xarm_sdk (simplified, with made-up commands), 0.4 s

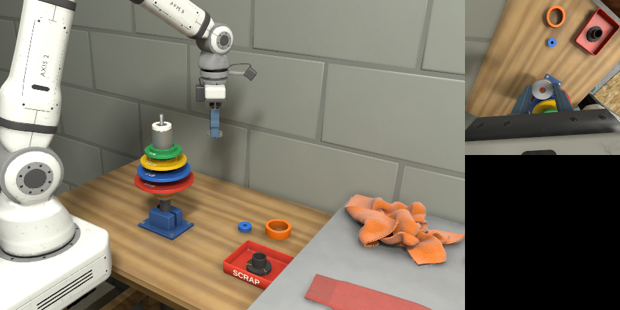R 476 -150 265, 0 0 -100, -79 -61 0, 38. Camera -396 -773 643, 77 50 -38, 55 -83 2
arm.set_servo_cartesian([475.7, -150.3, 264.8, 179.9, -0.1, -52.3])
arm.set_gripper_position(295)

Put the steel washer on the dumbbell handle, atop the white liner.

arm.set_servo_cartesian([420.2, -93.6, 337.2, 179.9, 0.3, -40.6])
arm.set_gripper_position(218)
